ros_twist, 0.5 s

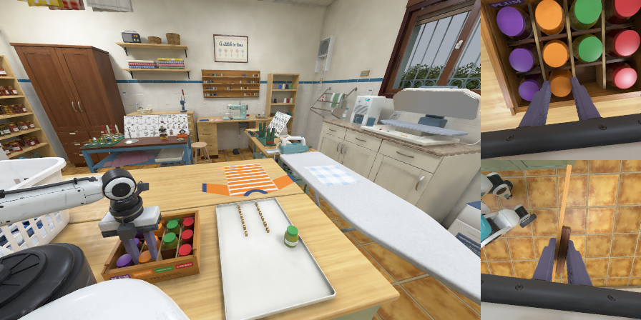R 339 -300 296, 0 -1 -100, 73 -69 0, 19. L 153 498 77, 0 0 -100, 84 -55 0, 38. Base. Head 46 25. Camera 134 66 545, 63 65 -42, 72 -70 0

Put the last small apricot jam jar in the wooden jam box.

right_twist: {linear: {x: 0.000, y: 0.000, z: 0.000}, angular: {x: 0.00, y: 0.00, z: 0.00}}
right_gripper: {position: 0.000}
left_twist: {linear: {x: 0.000, y: 0.000, z: 0.000}, angular: {x: 0.00, y: 0.00, z: 0.00}}
left_gripper: {position: 0.053}
cmd_vel: {linear: {x: 0.000, y: 0.000}, angular: {z: 0.000}}
head: {pan: 0.00, tilt: 0.00}
